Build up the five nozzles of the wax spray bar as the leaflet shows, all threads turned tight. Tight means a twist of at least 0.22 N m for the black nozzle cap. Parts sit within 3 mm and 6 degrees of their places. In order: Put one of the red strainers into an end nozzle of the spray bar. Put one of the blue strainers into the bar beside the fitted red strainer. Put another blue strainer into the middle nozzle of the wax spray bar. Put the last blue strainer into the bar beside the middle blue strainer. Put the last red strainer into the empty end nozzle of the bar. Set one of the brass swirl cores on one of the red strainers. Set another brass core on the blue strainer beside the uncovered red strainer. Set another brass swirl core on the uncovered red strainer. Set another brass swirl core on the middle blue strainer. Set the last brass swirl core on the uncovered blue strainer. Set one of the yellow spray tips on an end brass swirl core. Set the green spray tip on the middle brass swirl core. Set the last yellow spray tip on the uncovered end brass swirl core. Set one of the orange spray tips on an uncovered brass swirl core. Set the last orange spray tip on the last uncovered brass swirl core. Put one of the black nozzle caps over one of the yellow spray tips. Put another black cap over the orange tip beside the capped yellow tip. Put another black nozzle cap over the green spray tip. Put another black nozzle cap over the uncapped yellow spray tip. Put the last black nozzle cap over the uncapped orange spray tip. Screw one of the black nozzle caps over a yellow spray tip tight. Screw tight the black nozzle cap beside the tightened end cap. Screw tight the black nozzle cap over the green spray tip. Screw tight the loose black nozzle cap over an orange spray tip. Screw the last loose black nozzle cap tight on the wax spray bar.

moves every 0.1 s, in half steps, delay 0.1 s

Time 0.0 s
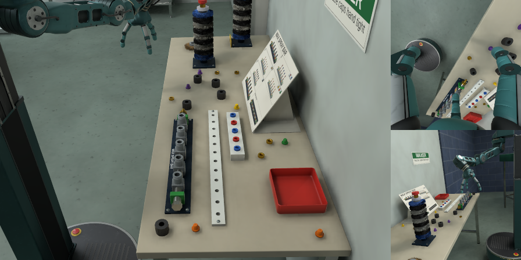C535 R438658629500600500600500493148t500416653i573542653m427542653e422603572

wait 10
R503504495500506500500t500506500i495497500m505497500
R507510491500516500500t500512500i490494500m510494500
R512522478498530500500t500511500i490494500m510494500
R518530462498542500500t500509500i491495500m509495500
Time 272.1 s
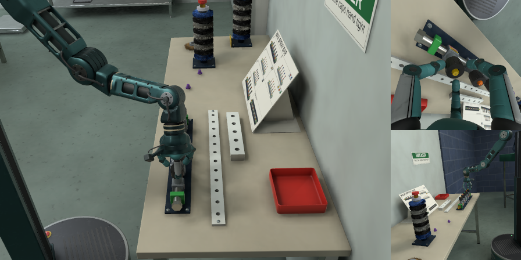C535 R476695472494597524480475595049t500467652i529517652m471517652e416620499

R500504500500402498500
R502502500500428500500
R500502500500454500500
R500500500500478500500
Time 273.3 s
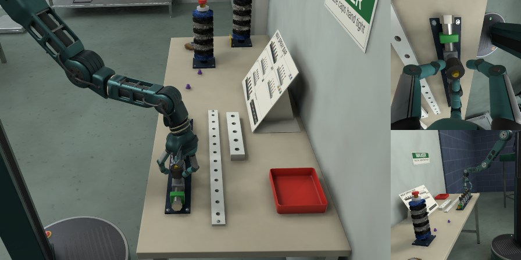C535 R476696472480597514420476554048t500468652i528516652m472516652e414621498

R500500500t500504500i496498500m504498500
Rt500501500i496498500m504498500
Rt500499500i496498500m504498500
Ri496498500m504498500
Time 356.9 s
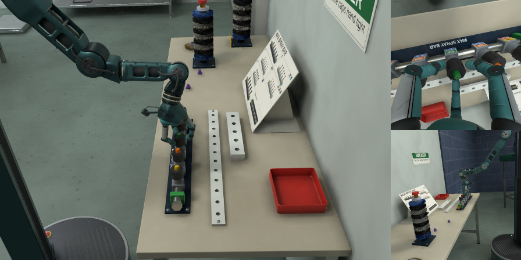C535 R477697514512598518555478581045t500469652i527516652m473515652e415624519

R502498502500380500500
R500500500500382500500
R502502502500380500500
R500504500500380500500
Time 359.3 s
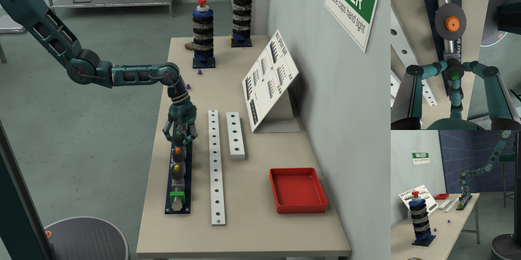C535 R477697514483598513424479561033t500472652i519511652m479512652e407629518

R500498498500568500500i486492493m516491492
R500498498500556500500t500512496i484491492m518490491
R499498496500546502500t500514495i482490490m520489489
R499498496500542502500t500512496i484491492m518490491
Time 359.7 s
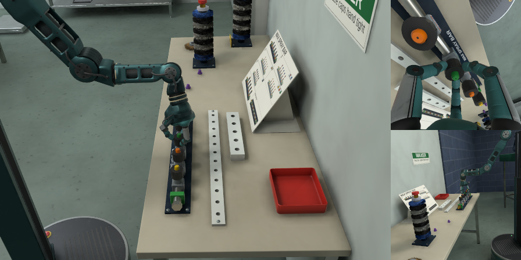C535 R477697514491598519459479589033t500472652i519511652m479512652e409628519

R499498496500540500500t500514495i482490490m520489489
R499498496500540500500t500515494i480489489m523487488
R499498496500540500500m523488488
R499498496500540502500i480489489
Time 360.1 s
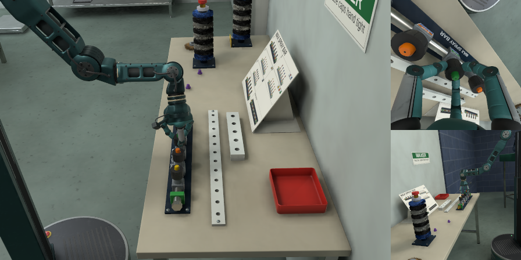C535 R477697515497598521485479597033t500472652i519511652m479512652e410627519

R499498496500540502500i480489489
R499498496500538500500
R500500498500486500500
hold
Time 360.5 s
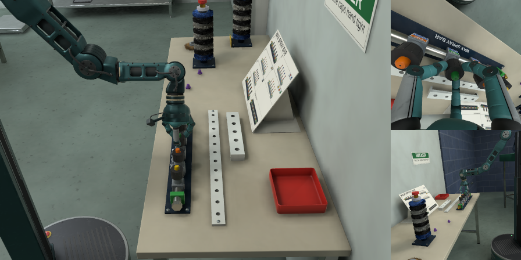C535 R477697515502598521508479597033t500472652i519511652m479512652e412626520

Ri480490489m523488488
Ri480490489m523488488
Ri480490489m523488488
R499498496500506500500i479490489m523488488
R499498494502516500500i479490489m523488488
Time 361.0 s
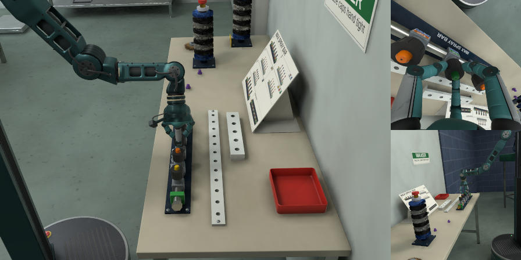C535 R477698515499598521496479598032t500472652i519511652m479512652e412626520

R499498492502524500500i479490489m523488488
R499498492500526500500i479490489m523488488
R499498494500522500500i479490489m523489488
Ri479491489m523489487
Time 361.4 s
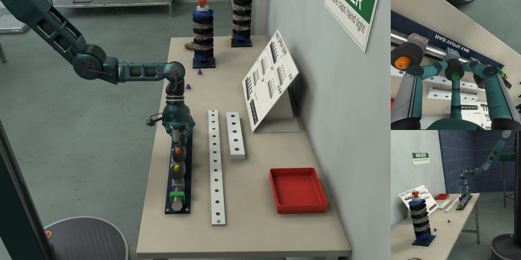C535 R477697515502598521510479597033t500472652i519511652m479512653e412626519

Ri479491489m523489487
Ri480491489m523489487
Ri480491489m523489487
R500500498500500500500i480491489m523489487
Ri480491489m523489487
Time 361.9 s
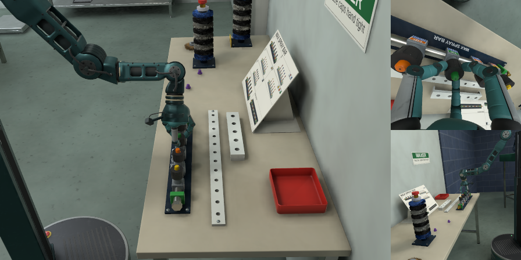C535 R477697515503598521514479597033t500472652i519511652m479512653e412626519

Ri480492490m523489488
Ri480492490m523489488
R500500498500500500500i480492490m524489488
Ri480492490m524489488
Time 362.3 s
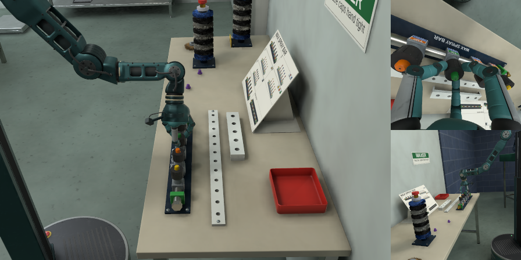C535 R477698515503598520513479597033t500472652i519511652m479512653e412626520

Ri480492490m524489488
Ri480492490m524489487
Rt500511496i485495493m517492492
Rt500503499i496498498m505498498
Rt500499500i501500500m499500500
Rt500499500i501501500
Rt500498500i501501500m499501500
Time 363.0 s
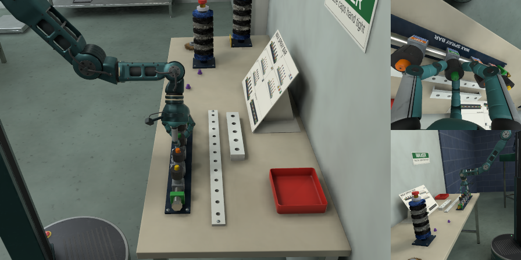C535 R477697515503598520512480597036t500471652i520512652m477513653e412626520

Rt500497500i501501500m499501500
Rt500495500i506503500m495503499
Rt500497500i509505500m494504499
Rt500499500i507504500m496502499
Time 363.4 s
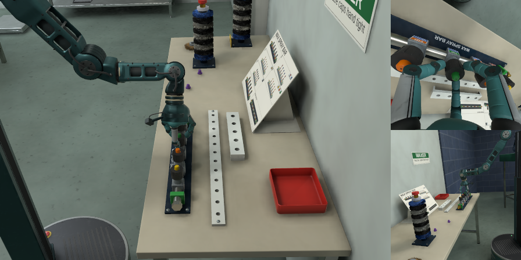C535 R477698514503598520513479597044t500467652i524514652m474515653e412626520

Rm498501500
R500496500500498500500
R502484498500488500500
R502468498502470502500
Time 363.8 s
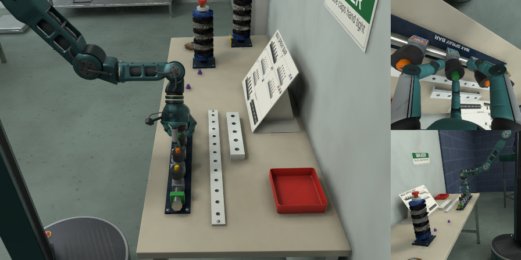C535 R477697514503598520512479597051t500466652i529517652m471517652e412626520

R501448506502444502500
R501440520500420500500
R502454548500400498500
R504478570500388500500
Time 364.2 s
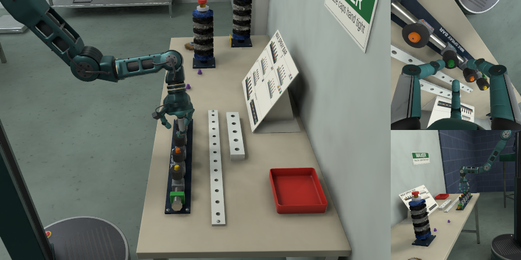C535 R477687517494598520470479593051t500466652i529517652m471517652e410627520

R504500581500382500500
R503514577500386500500
R501534555500400500500
R501548530500418500500
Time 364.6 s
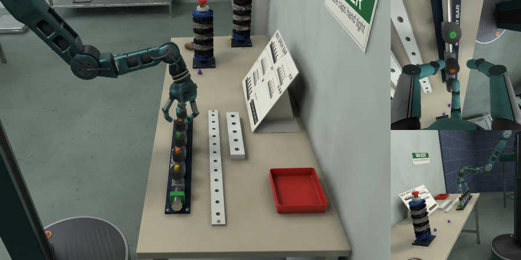C535 R477687532481598509412479542051t500466652i529517652m471517652e407629525

R500546512502438500500
R501532504502460500500
R500516498502480498500
hold
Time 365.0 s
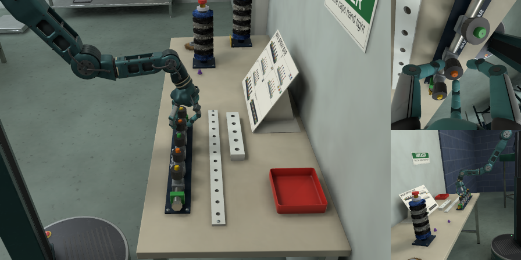C535 R477695535478598501403478505051t500466652i529517652m471517652e408628526

R498500500500500500500
hold
R500500500
R500502500t500502500i498499500m502499500
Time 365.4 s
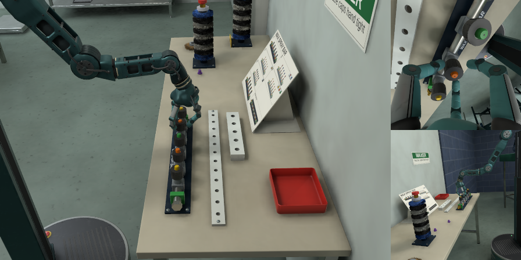C535 R477695534479598501402479504051t500466652i529517652m471517652e407629526

R501502504500504500500t500504500i496498500m504498500
R501502508500506500500
Rt500503500i496498500m504498500
Rt500503500i496498500m504498500
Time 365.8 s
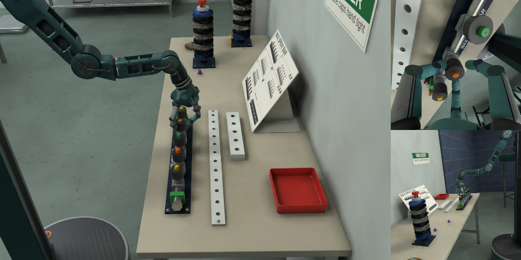C535 R477696535479598501403479507043t500470652i526515652m474515652e407628526

Rt500503500i496498500m504498500
Rt500499500i496498500m504498500
Ri496498500m504498500
R498500500500506500500i496498500m499500500
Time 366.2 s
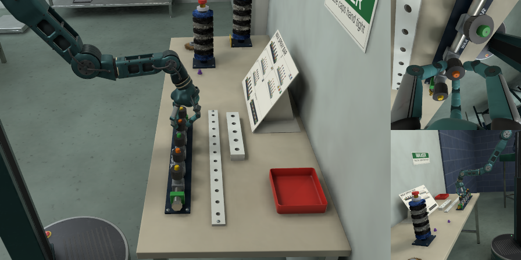C535 R478696535479598501403479507037t500471652i522513652m478513653e408628526

R498500498500526500500t500504499i496498498m504498498
R500500498500550500500t500509498i491495496m510494496
R500500498500580500500i491495495m511494495
R498500498500602500500
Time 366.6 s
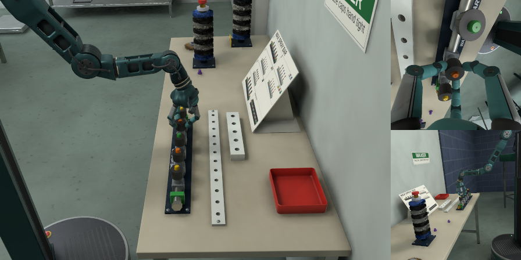C535 R477696535480598507407479530034t500472652i520512652m479512652e408628526

R498500498500614500500
R498500498500618500500
R498500498500618500500
R498500498500618502500t500508497i491495496m511494495
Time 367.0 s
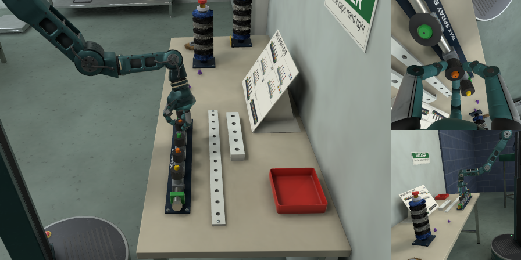C535 R477696536491598519457479588034t500472652i520511651m479512652e410627528

R498500498500618502500
R498500498500618502500t500509497i489494496m513493495
R496500499500620502500t500510496i488493494m514492493
R496500499500620502500i487493494m515492493
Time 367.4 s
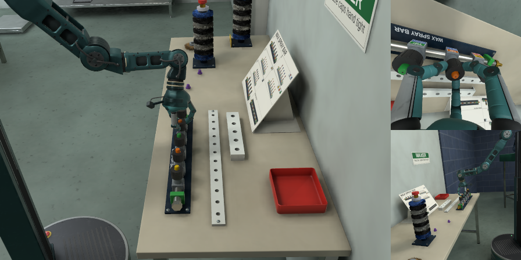C535 R478696536508598520535479591033t500473652i520511652m479512652e415623529

R496500499500618502500t500510496m515492493
R496500499500618500500i487493494m515492493
R496500501502618500500
R496500501502618500500
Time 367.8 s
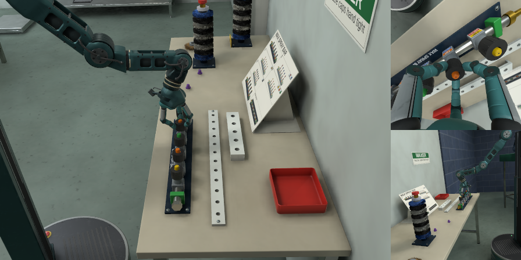C535 R478696536520598506591479535033t500473651i520512652m479512652e418620528

R496500501502620502500
R496500501502620502500
R496500501502618500500
R496500501502618498500
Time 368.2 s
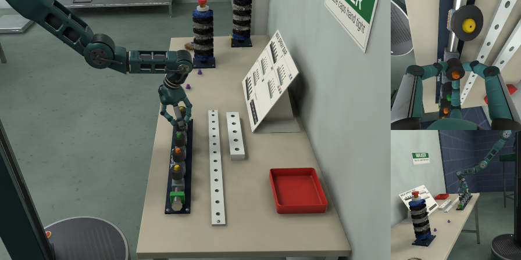C535 R478696535518598489587479456033t500473651i520512652m479512652e419620526

R496500501502620498500i486493493m515493493
R498500500502620500500i486493493m515493493
R498500500502620500500i486493493m515494493
R498500500502620498500i486493493m515494493
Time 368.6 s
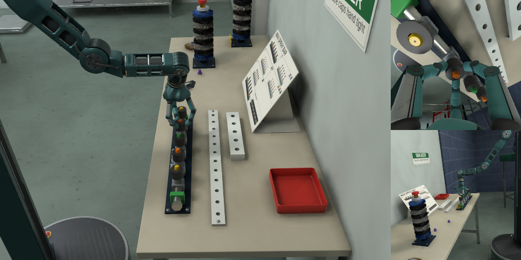C535 R478696535505598479527478406033t500473651i520512652m479512652e415623525

R498500500502620498500i486494494m514494494
R498500500500618498500i486494494m515494493
R498500500500620498500t500511496i486494494m514494493
R500500500500614498500i487494494m514494493
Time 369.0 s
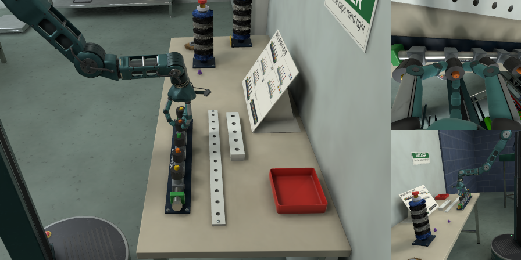C535 R478696535487597482448478418033t500472651i520512652m480512652e411626524

R500500500499598496500i487494494m514494493
R500500500499574496500i487494494m515494493
R500498502500542498500i487494494m515494493
Ri487494494m515494493
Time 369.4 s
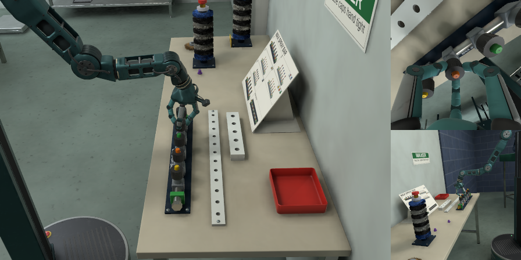C535 R477697535480598492409479464033t500472651i520511652m480512652e408628525

Ri487494494m515494493
Ri487494494m515494493
R500498502500500498500t500508498i491496496m511496496
R500498502500504498500t500502499i497499499m503499499
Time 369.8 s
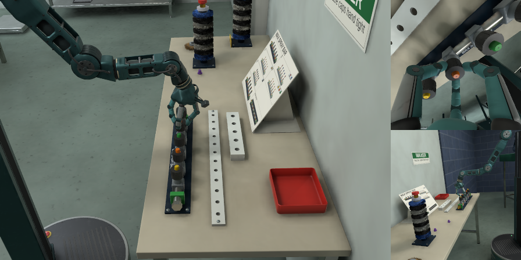C535 R477696535480598493408479466033t500472651i520512652m479512652e408628525

R500500502500508500500t500499500i501500500m499500500
Rt500499500i501501500m499501500
R500500500500496500500t500498500i501501500m499501500
R500498500500474500500t500498500i501501500m498501500
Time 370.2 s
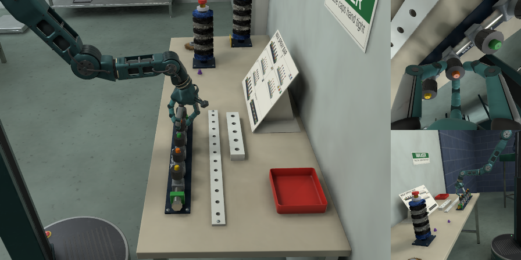C535 R477696535480598493407479469037t500471652i522513652m478513652e408628525

R498498500500450500500
R498496502500418500500
R498496500500396500500t500501500
R500494500500384500500
